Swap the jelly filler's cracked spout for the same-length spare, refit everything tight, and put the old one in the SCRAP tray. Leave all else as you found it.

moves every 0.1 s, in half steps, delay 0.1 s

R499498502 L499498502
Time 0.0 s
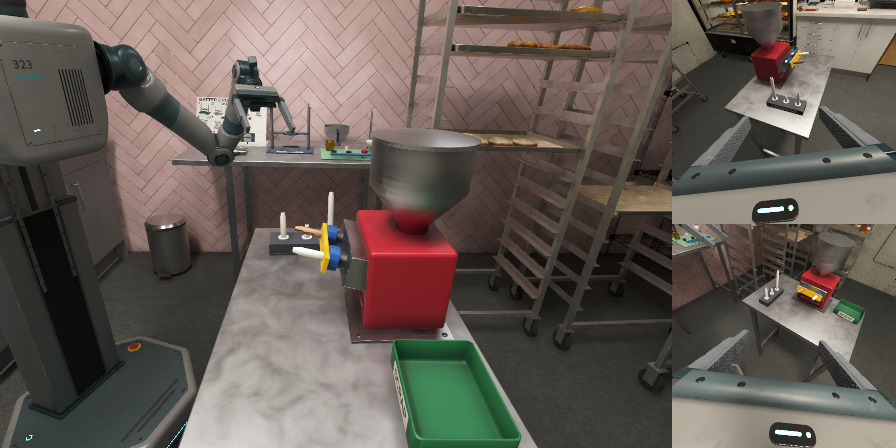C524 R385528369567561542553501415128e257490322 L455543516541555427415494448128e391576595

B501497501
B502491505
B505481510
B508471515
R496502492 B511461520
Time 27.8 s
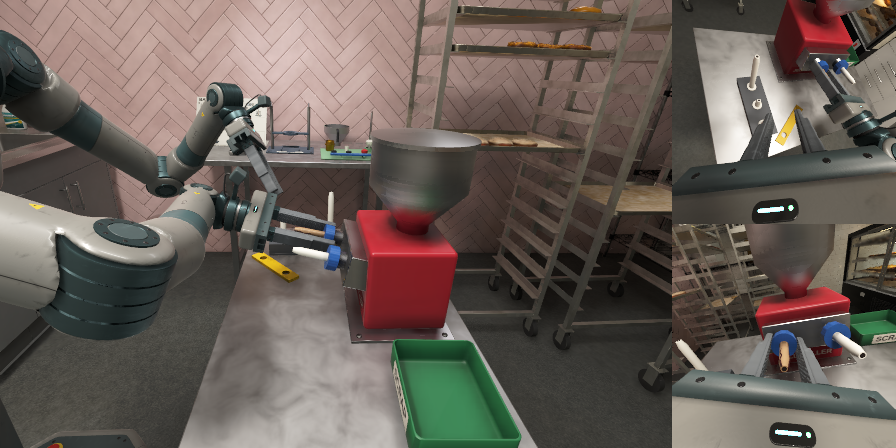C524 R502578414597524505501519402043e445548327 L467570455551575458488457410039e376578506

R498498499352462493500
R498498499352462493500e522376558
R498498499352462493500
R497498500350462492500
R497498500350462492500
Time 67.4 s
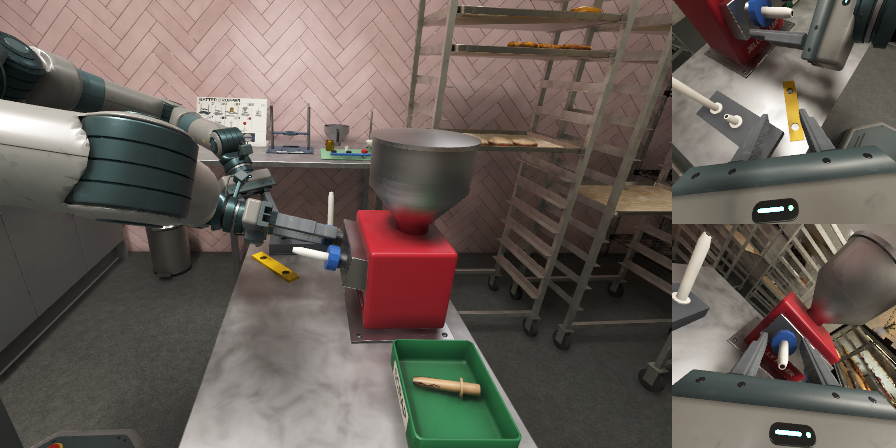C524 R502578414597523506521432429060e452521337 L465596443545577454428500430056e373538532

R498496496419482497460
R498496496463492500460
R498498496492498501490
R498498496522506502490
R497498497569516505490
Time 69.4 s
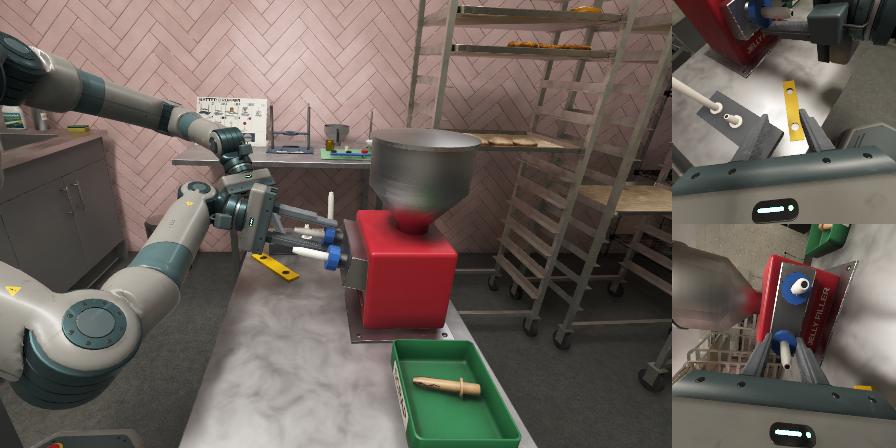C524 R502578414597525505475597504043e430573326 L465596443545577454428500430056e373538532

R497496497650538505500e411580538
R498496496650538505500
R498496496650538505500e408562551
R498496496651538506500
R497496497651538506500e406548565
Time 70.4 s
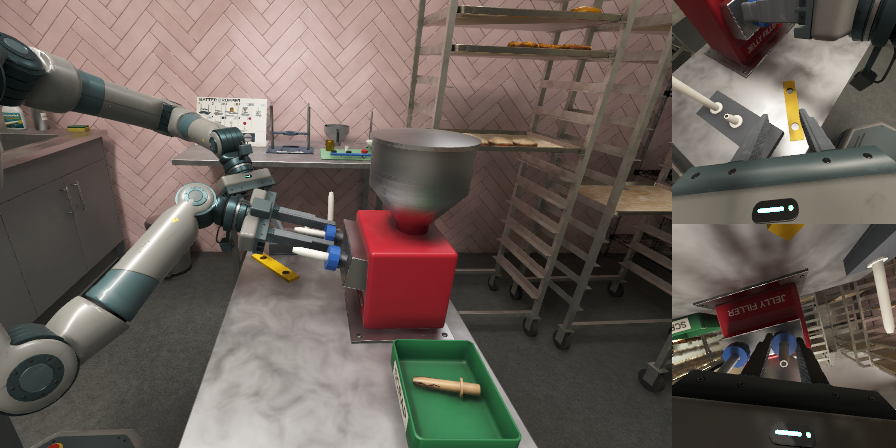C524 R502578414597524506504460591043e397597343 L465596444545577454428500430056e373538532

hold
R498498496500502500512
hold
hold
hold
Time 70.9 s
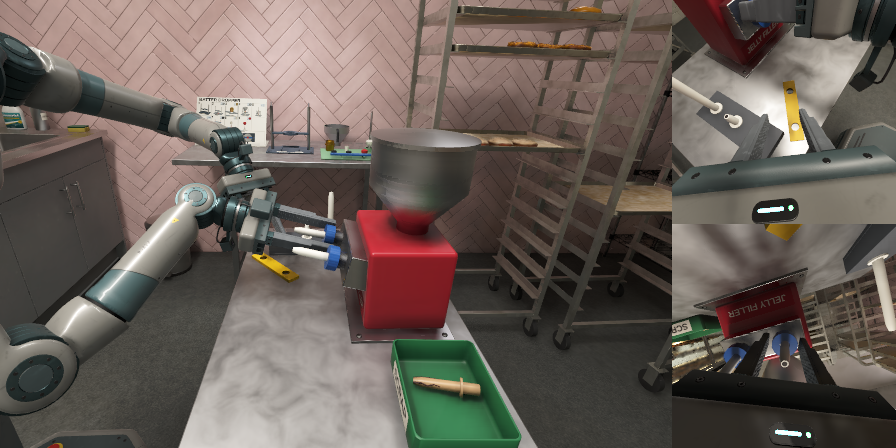C524 R502578414597524506505459591055e397597343 L465596443545577454428500430056e373538532

R496498499494498501506
R496496499457488498500e534486479
R498496499410478495500
R500496497373468493500e587458445
R500500497356466494500
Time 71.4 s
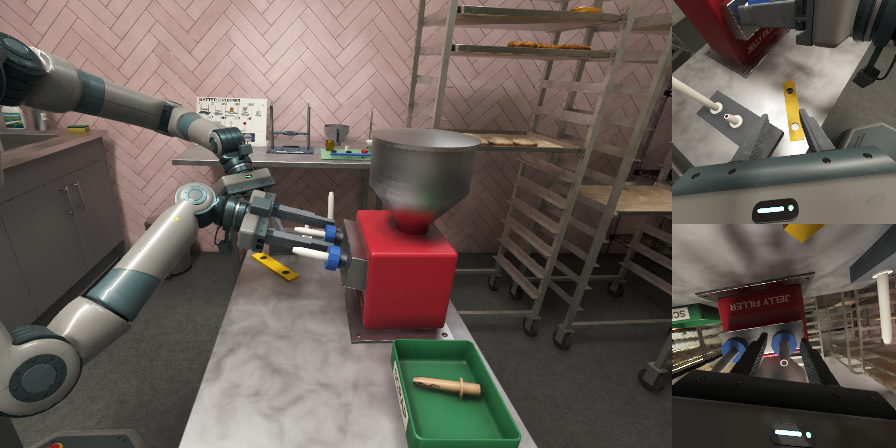C524 R502578414597524506500479598061e401595340 L465596444545577454428500430056e373538532

R498498496352464493500e597440446
R497498497352464493500
R497498497352464493500e594424456
R500498497352464493500
R500498497350464495500
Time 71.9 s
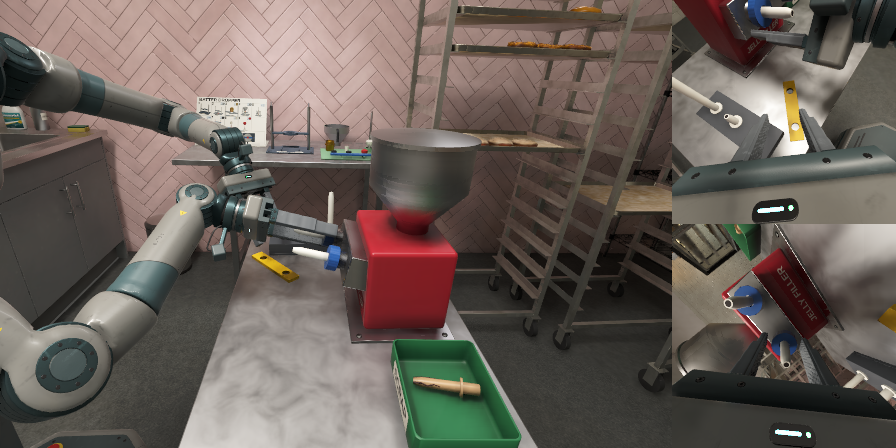C524 R502578414597523505479575563061e420583330 L465596443545577454428500430056e373538532

R500498497350464495500e582406480
R497498497352464496500
R498498496353464495500e575392495
R498498499353464495500
R500498497352464493500
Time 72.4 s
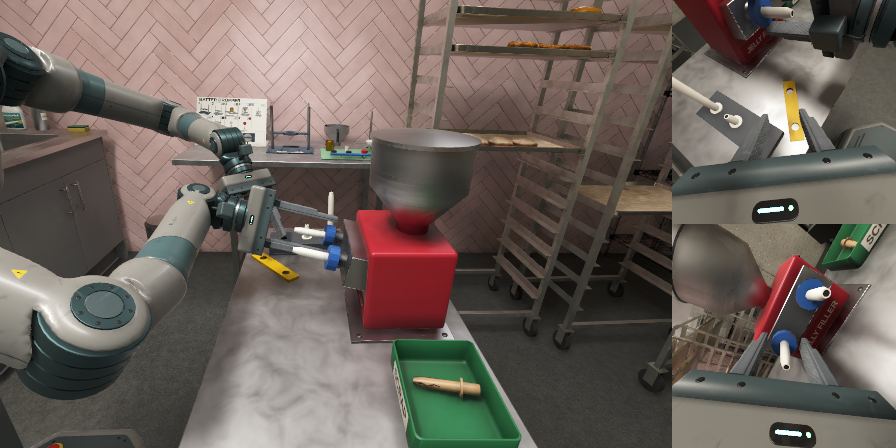C524 R502578414597524506481588457061e437564325 L465596443545577454428500430056e373538532

R500498497352464493500
R497498497350464495500e548380527
R497496497350464495500
R497496497352464493500
R500498497353464495500
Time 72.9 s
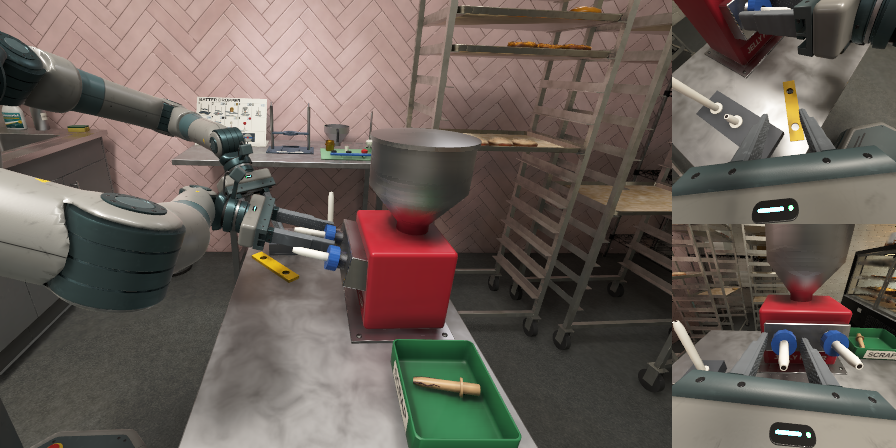C524 R502578414597523506506501400061e449539329 L465596443545577454428500430056e373538532

R500498497353464495500
R500498497352466496500
R498498496356466494460e498386571
R497496497395476495460
R498496496442486498460
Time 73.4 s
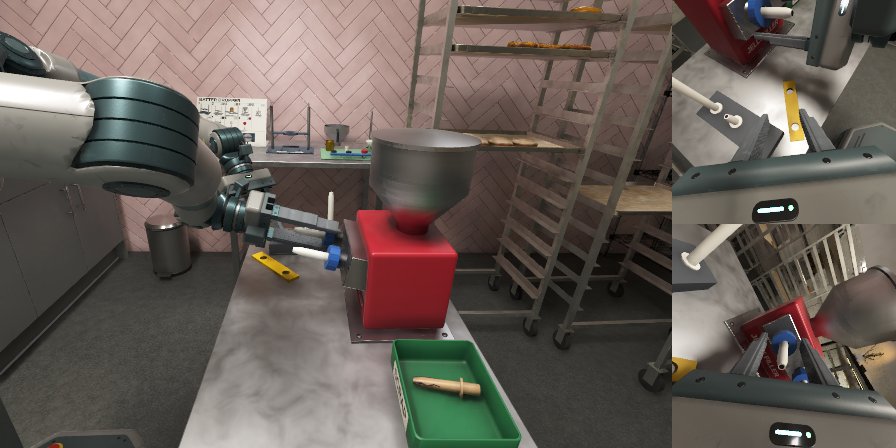C524 R502578414597523506524413456049e452515341 L465596443545577454428500430056e373538532

R498496496482496500490
R498498496502502501490
R497498497544512503490
R497498497591524506500
R497498497630532507500
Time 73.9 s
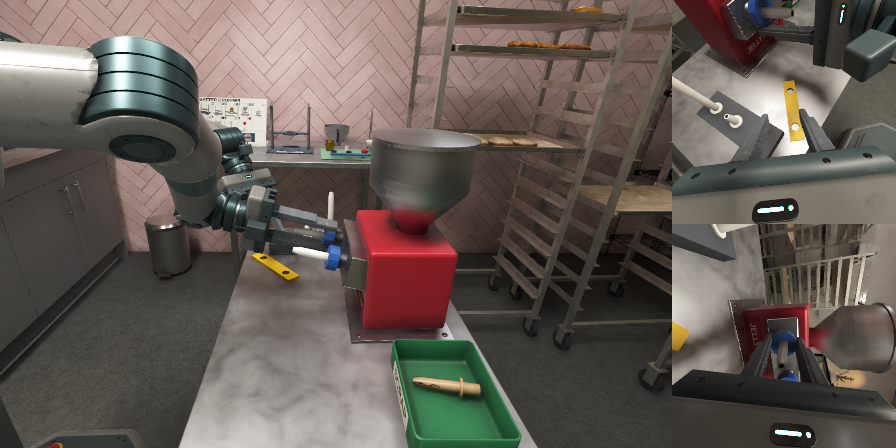C524 R502578414597524506524406475043e451510344 L465596443545577454428500430056e373538532

R497498497644536508500
R497498497648536507500
R497498497650536508500
R497496497650536508500e472618453
R497496497651536506500
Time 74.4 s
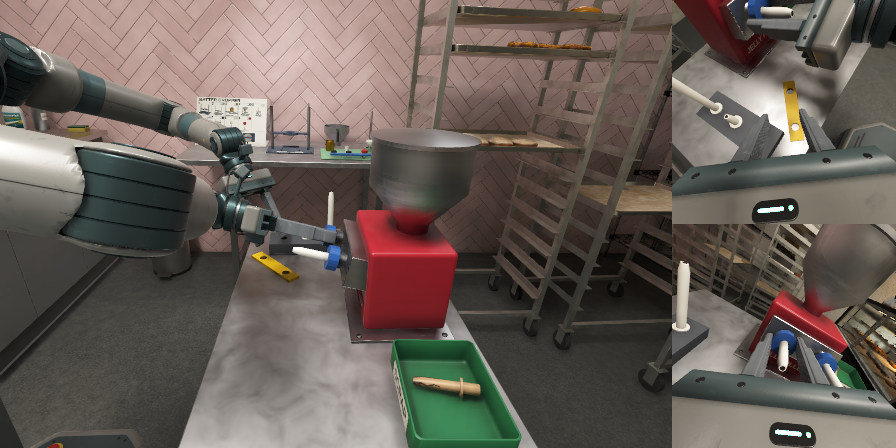C524 R502578414597524505511473404043e450533332 L465596443545577454428500430056e373538532

R497496497651536506500
R497496497651536506500e448616478
R497496497650536505500
R497496497650536505500
R497496497650536505500e429606503
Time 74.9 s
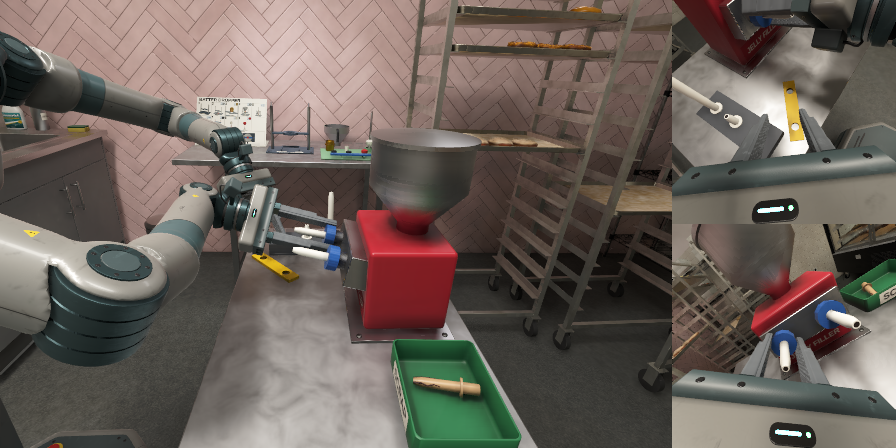C524 R502578414597525505485573433043e441558326 L465596443545577454428500430056e373538532

R497496497650536505500
R497496497650536505500e422592518
R497496497650538505500
R497496497650538505500e414582535
R497496497650538505500
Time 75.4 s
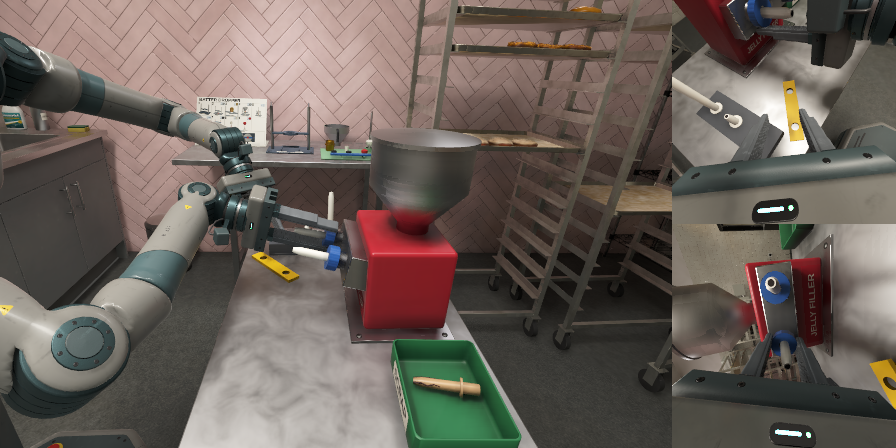C524 R502578414597525506475589537043e425579328 L465596443545577454428500430056e373538532

R497496497650538505500e409568549
R497496497648538507500
R497498497641536506500e412548559
R495498496635536506500e420538558
R497498495607528506500e447522542
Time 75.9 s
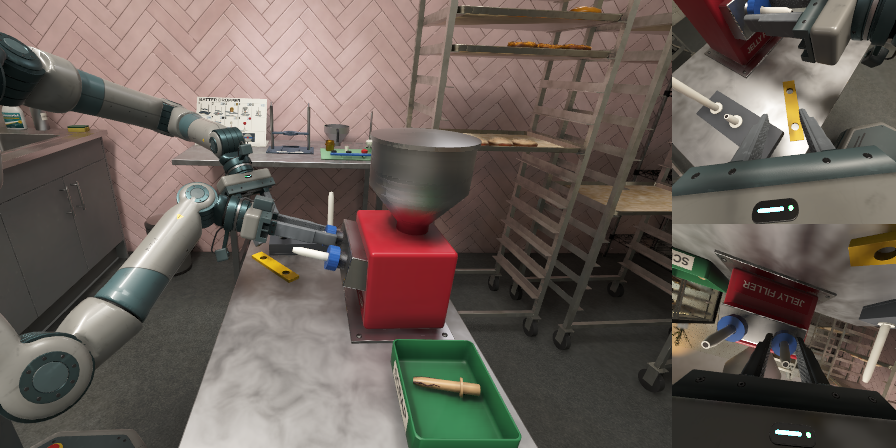C524 R503578414597524506492506600043e406593337 L465596443545577454428500430056e373538532

R497498495566518503500
hold
hold
hold
hold
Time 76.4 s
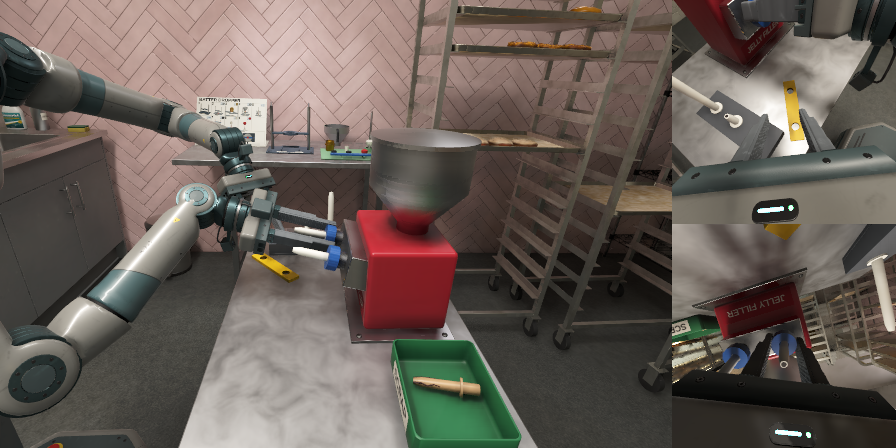C524 R503578414597524506504459591043e399596342 L465596444545577454428500430056e373538532

R497498497500500500500
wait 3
R498498496500500500512
hold
hold
R497496500
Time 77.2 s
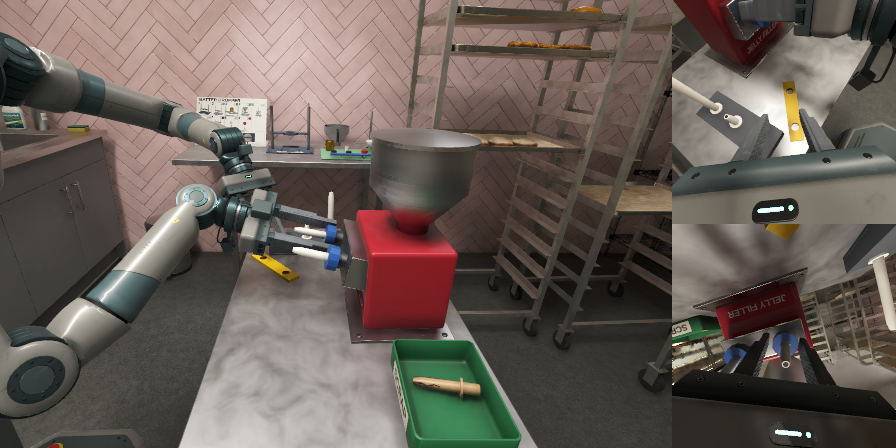C524 R503578413597524506504458591055e399596342 L465596443545577454428500430056e373538532

R497496500480496499506
R497496500436486496500
R496498499392476495500e572466458
R497498497365468494500
R498498496355464493500e597442446
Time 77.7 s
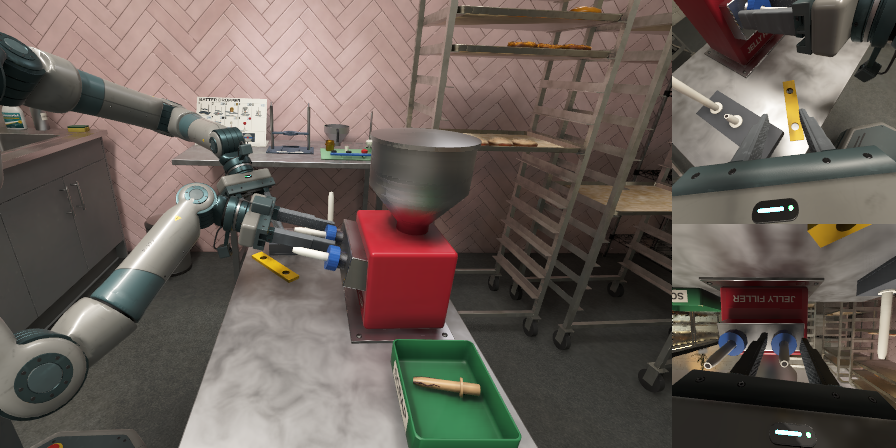C524 R502578414597524505495496600061e403594339 L465596444545577454428500430056e373538532

R500498497352464493500
R500496497352464493500e594426456
R498498499350464495500
R498498496350464495500e588412469
R498498496350464495500
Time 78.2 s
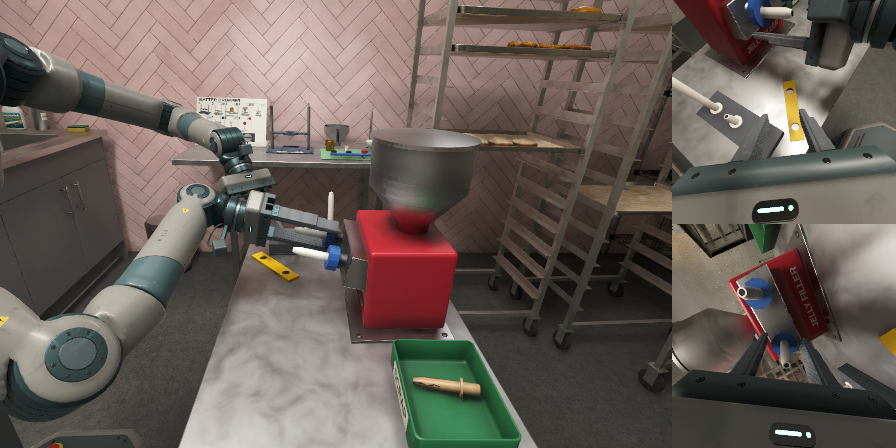C524 R502578414597523505477586546061e423581329 L465596443545577454428500430056e373538532

R498498496352464493500e579400483
R500498497353464495500
R500498497353464495500
R500498497353464495500e563388509
R497498497350464495500
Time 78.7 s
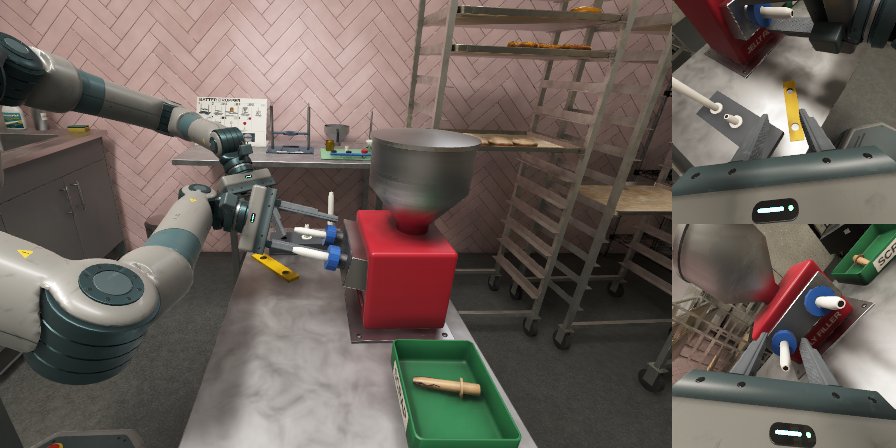C524 R502578414597523506485579440061e439561325 L465596443545577454428500430056e373538532

R497496497352464493500
R497498497352464493500
R500498497352464493500e533380541
R500498497350464495500
R500496497350466495500
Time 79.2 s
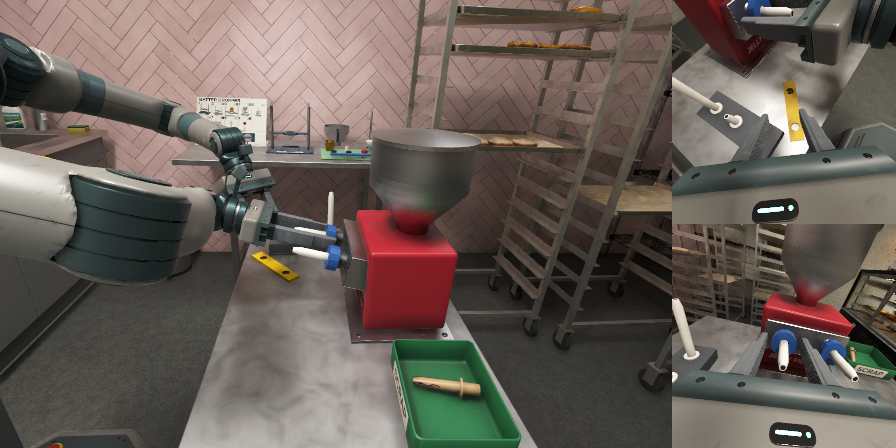C524 R502578414597523506510482402061e450536330 L465596443545577454428500430056e373538532

R497498497353466495500
R497498497353466495500
R498496496370470496460
R498496496413480498460
R498498496459490499460
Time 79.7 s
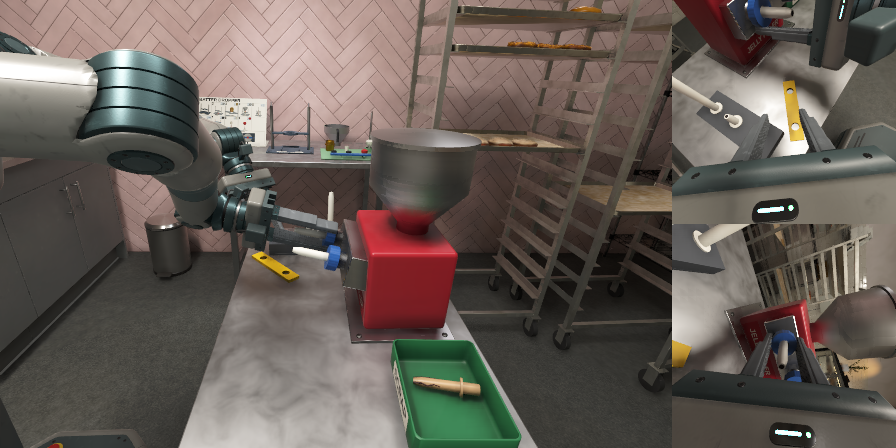C524 R502578414597523506524408470043e451512343 L465596444545577454428500430056e373538532

R498498496489498501490
R498498496516504503490
R497498497563516506490
R498498499609526507500e507578448
R498498499639534509500
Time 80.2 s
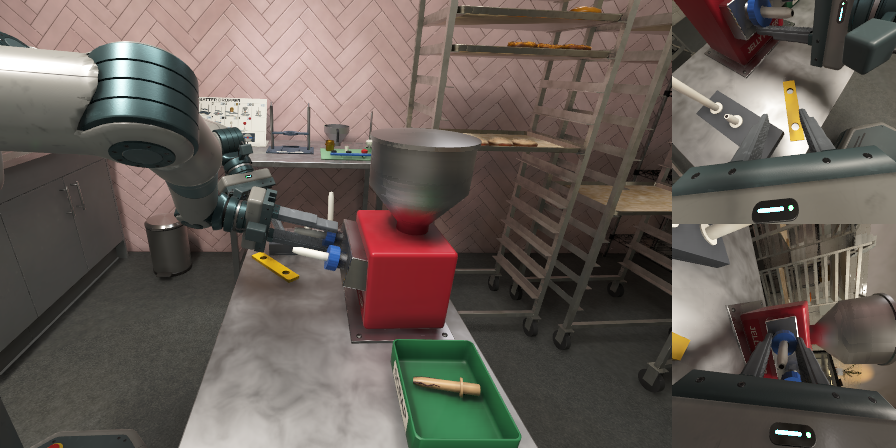C524 R502578414597523505524410462043e451510344 L465596444545577454428500430056e373538532

R498498499647536508500
R498498499650536508500
R498496499650534508500
R497496497648534507500e472618453
R498496496650534505500
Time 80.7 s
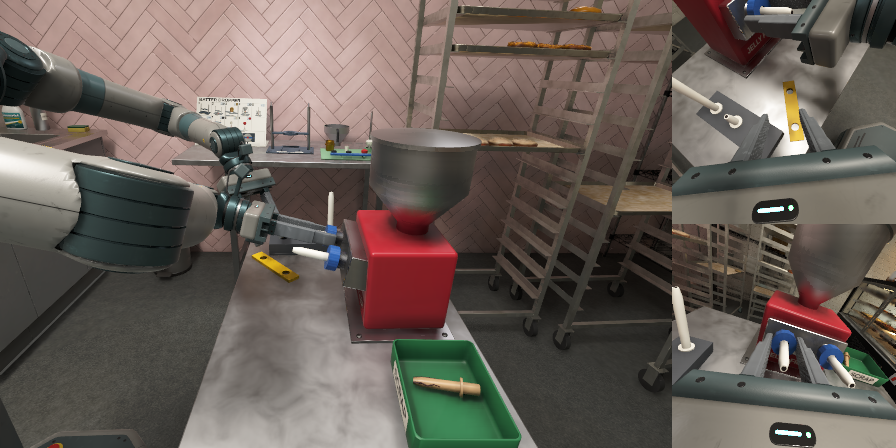C524 R502578414597524505506493400043e450534332 L465596443545577454428500430056e373538532

R498496496650536505500
R497496497650536505500e448614478
R498496496650536505500
R498496496650536505500
R498496496648536504500e429604503
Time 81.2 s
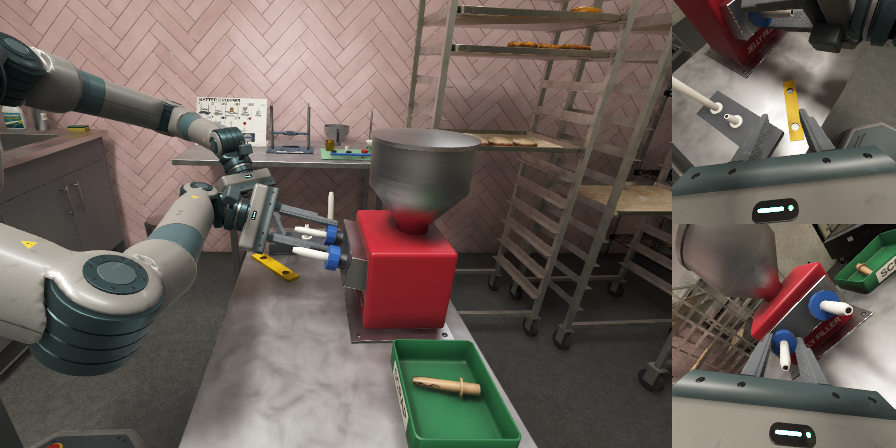C524 R502578414597525505481584450043e441558326 L465596444545577454428500430056e373538532

R498496496648536504500
R498496496648538504500e422590521
R498496496650538505500
R498496496650538505500e415580536
R498498496647538505500
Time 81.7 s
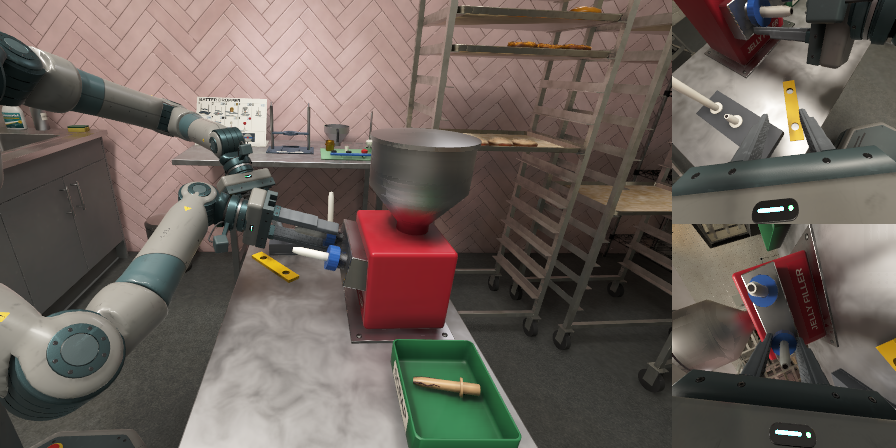C524 R503578414597525506476579556043e425579328 L465596443545577454428500430056e373538532

R498498496644538506500e415564549
R498498496637536505500
R498498496625534506500
R498498496603528505500e436530548
R498496496566518503500
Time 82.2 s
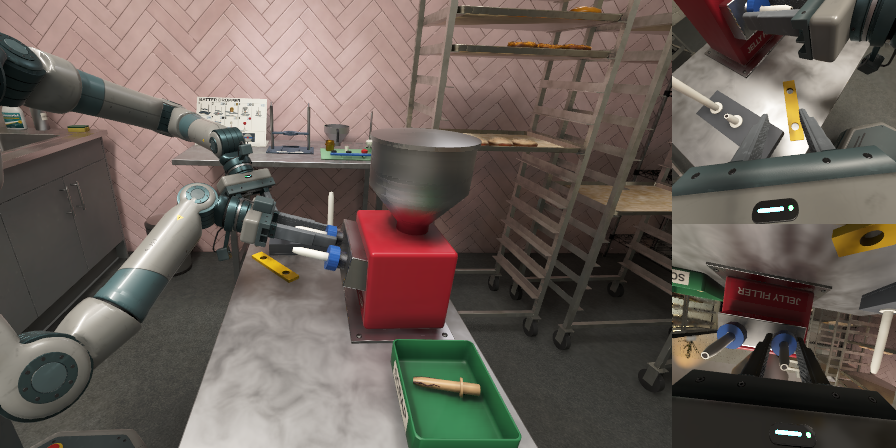C524 R503578414597524506496495600043e406593337 L465596444545577454428500430056e373539532

R498496496534508500500
hold
hold
hold
R497498497500500500500
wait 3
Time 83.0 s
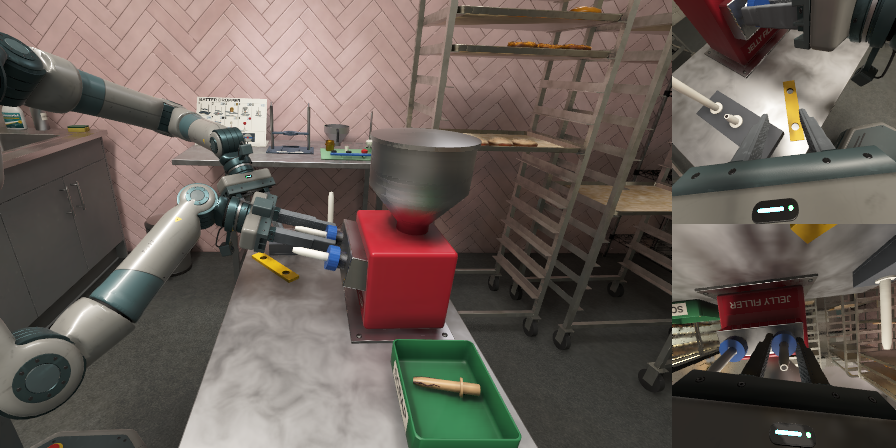C524 R503578414597524506500475597043e401595340 L465596443545577454428500430056e373538532

R498498496500500500520
hold
hold
hold
R490494502 L498500493
R466488500503502500500 L500504472
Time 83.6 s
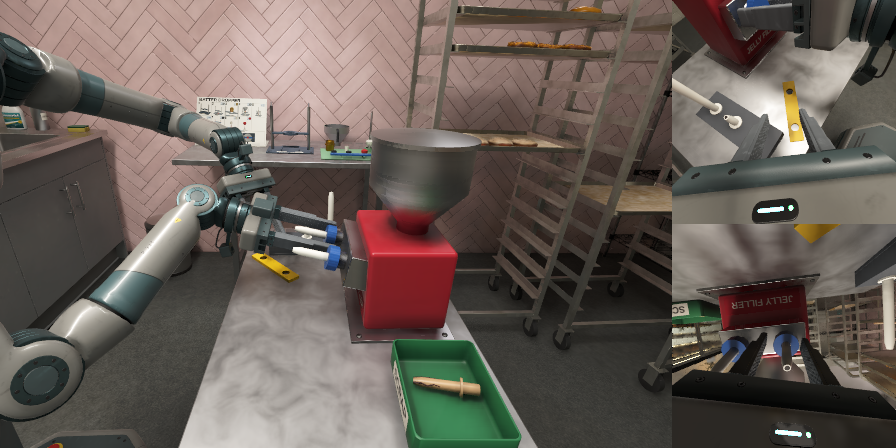C524 R503578413597524506501475597063e401595340 L465596443545577454428500430056e373538532

R437480497 L504510449
R410474495e458522504 L510526441
R398472488e456524497 L514538449
R402474470 L513542466
R420478446500500500500 L511534478500500500500
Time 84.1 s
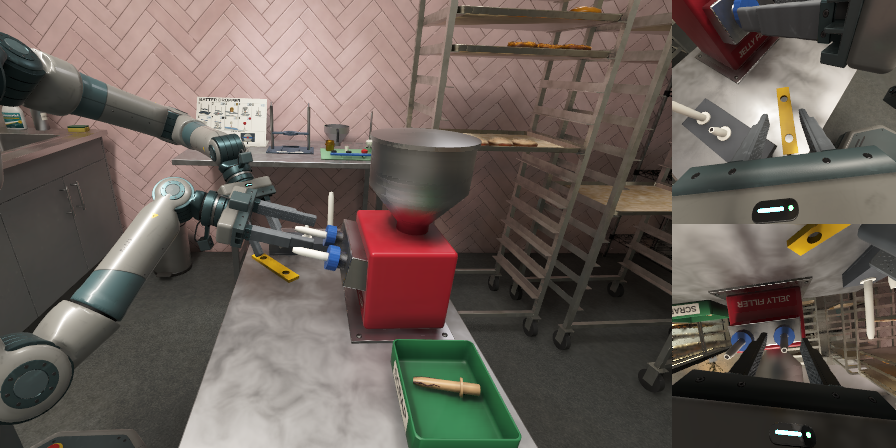C524 R490575413597524505501474596063e395599340 L467600435545577454428500430056e379545528

R454484409 L509526486
R483490377e488520402 L506520490
R504496355e498516378 L504512493
R510496351e500508369 L502504494500500500460
R508496353e496504371 L500500497500500500460
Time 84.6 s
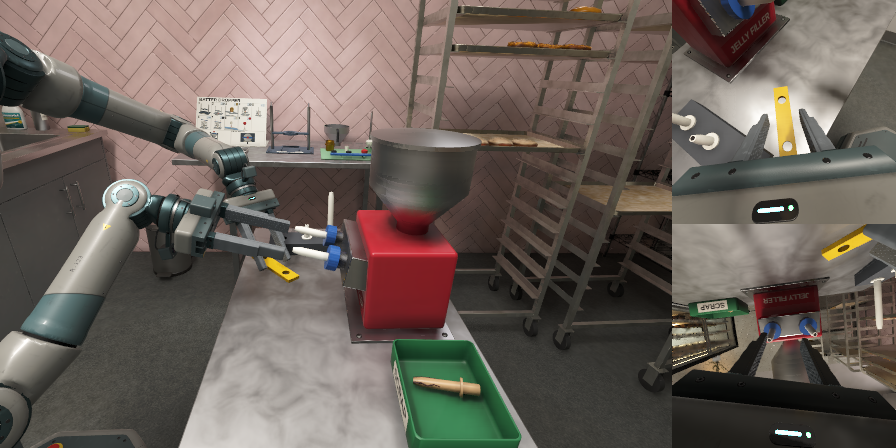C524 R481572394597524506501474596063e390604325 L469606432545577454428500430056e381549525

R507496360e492498376 L498498499500500500460
R506496380e490494390 L498498499500500500490
R506496406e491492414 L498498499500500500490
R503496443e495492449 L498498499500500500490
hold
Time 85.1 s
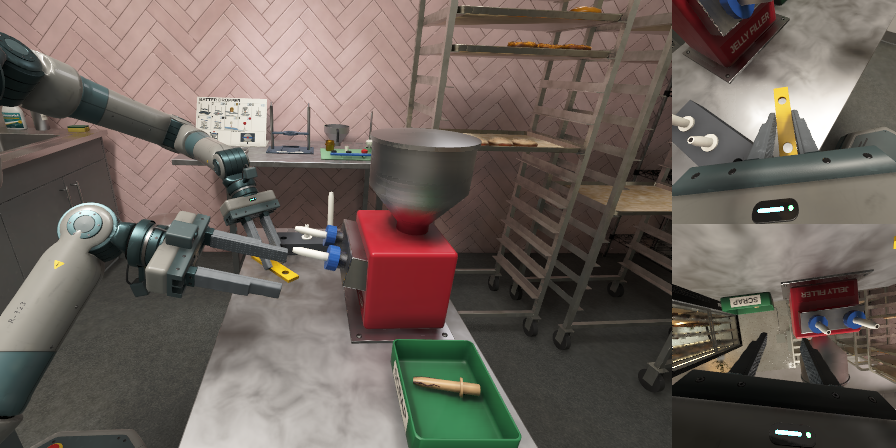C524 R483572367597524506501474596063e388604300 L469607432545577454428500430028e381549525

hold
hold
hold
hold
L498468496501500498500
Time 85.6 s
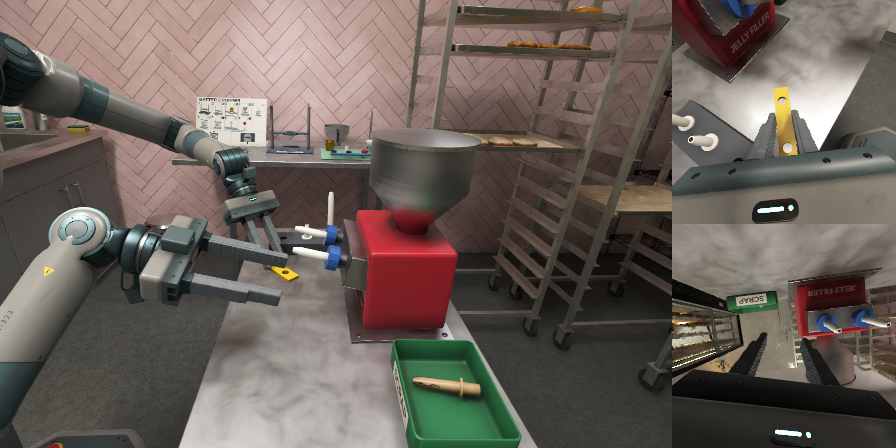C524 R484572364597524505501474596063e388603297 L469607432545577454428500430028e381549525

L498440493502502494500
L500418482508510481500
L499418467515518466500
L500428453520524451500
L501440446525528442500e506516490
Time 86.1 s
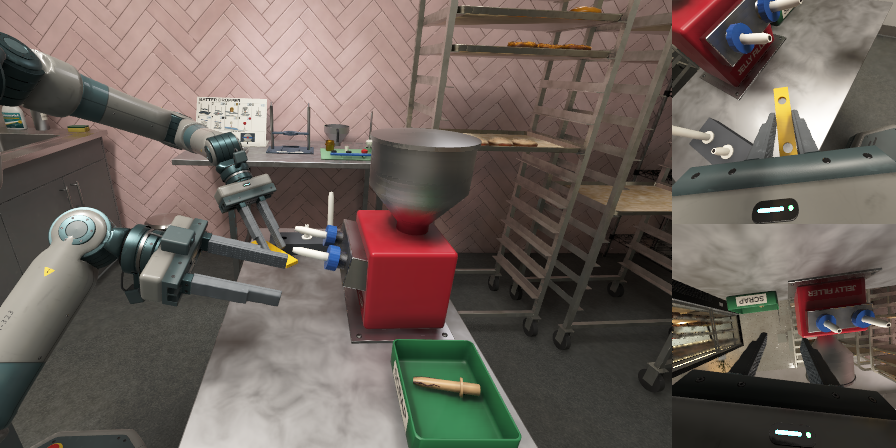C524 R484572364597524505501474596063e388603297 L470594429551573455425513435028e382547525

L500448440526530438500e503526487
L500450438527532434500e501532483
L497450438527532434500
L497452438527530437500e494548476
L496456442523528444500e475580464
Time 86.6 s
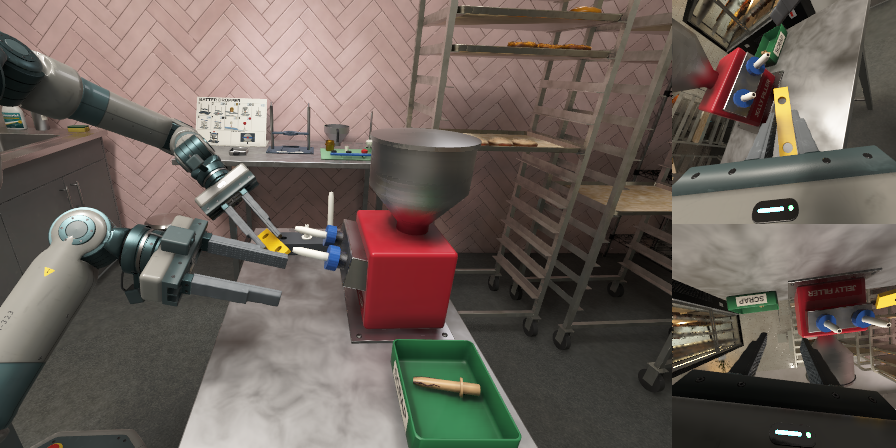C524 R484572364597524505501474596063e388603297 L470584417570554454429558459028e382552523

L497462451520524451500e456610447
L496466458517520457500e442622438
L498464456519520453500e437624426
L498460449522524446500e440614422
L510462448523526444500e460590430
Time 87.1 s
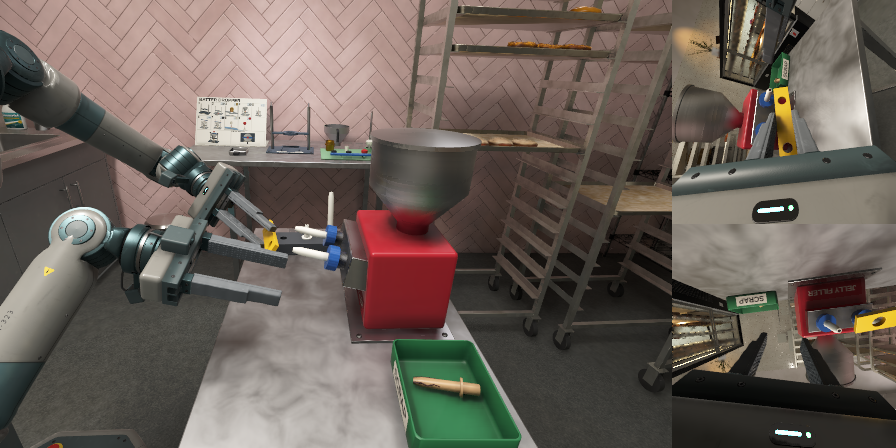C524 R484572364597524505501474596063e388603297 L470576407577535447449584481028e375572512

L521468453522524448500e485558446
L538482467516516462500e505534460
L548494480509510476500e517522467
L542502491e516514477
L524500496501502496500e512506486
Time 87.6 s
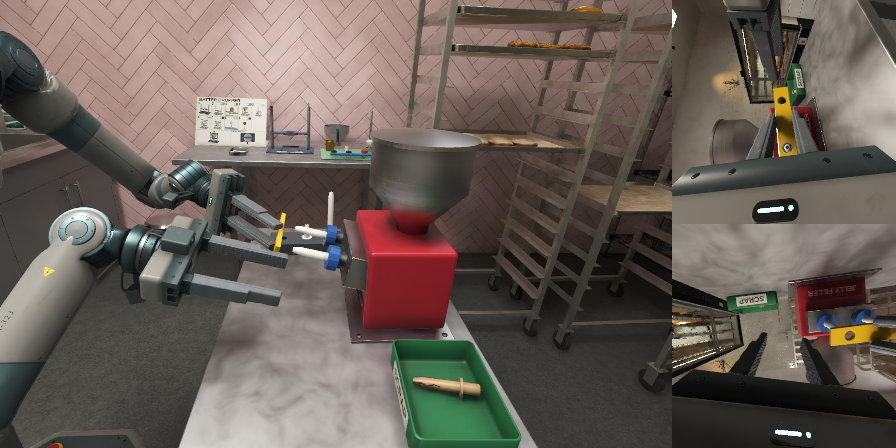C524 R484572364597524505501474596063e388603297 L477572399578519440475597498028e371585501

L507498498
hold
hold
hold
L510502498e505508488
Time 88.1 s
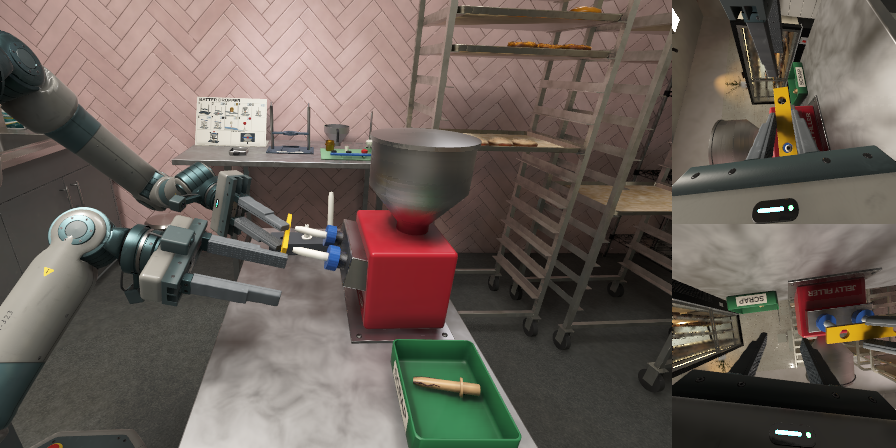C524 R483572364597524505501474596063e388603297 L479572399578518440476597499028e372586499

L523506498e508514478
L530508499e511516475
L530506499e512512476
L531506500e512512473
L533506501e512514471
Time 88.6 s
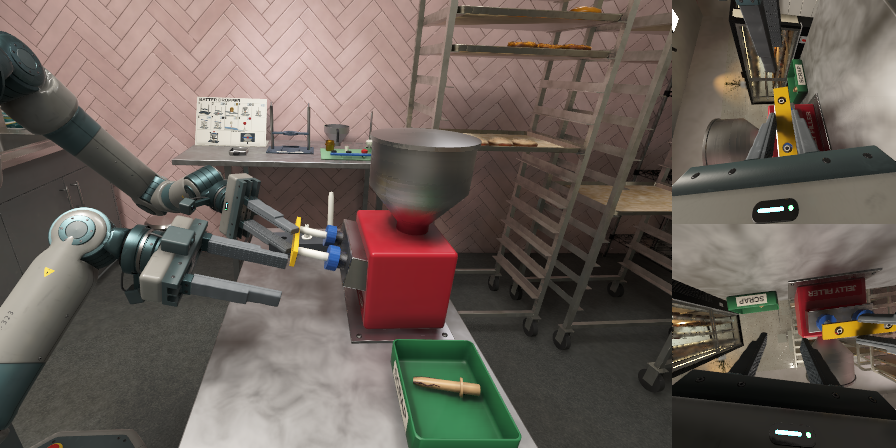C524 R484572364597524505501474596063e388603297 L484573399578518440476597499028e373588496

L543510502e519514469
L550510503
L547510500
L537508500
L526504501
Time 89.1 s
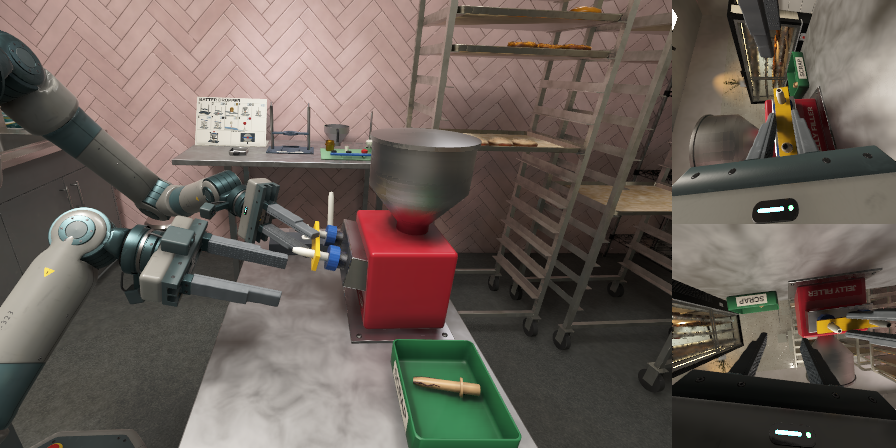C524 R484572364597524505501474596063e388603297 L493576400578518440476597499028e377590491

L518502500
L510502501
L506500499
hold
hold
L500498500500500500527
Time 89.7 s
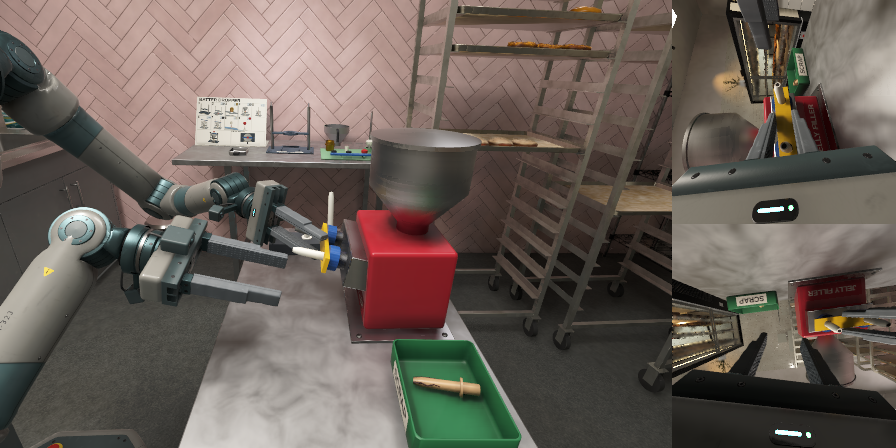C524 R483572364597524505501474596063e388603297 L497577400578518440476597499028e380589490

hold
hold
hold
L494496498
L478494498
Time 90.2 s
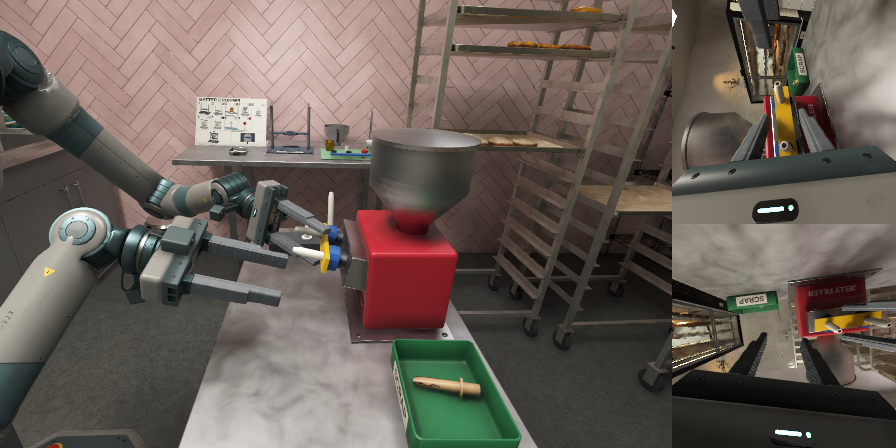C524 R484572364597524505501474596063e388603297 L497577400578518440476597498055e380589490

L460490501
L438484508
L423478517
L410476526
L405476533
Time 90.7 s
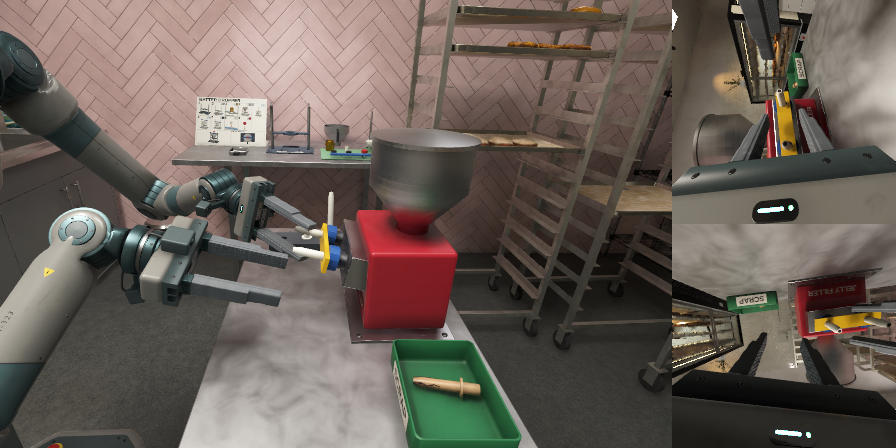C524 R484572364597524505501474596063e388603297 L488575401578518440476597498055e374590492

L410478529500500500500
L425480524e440498525
L453486513e461502512
hold
hold
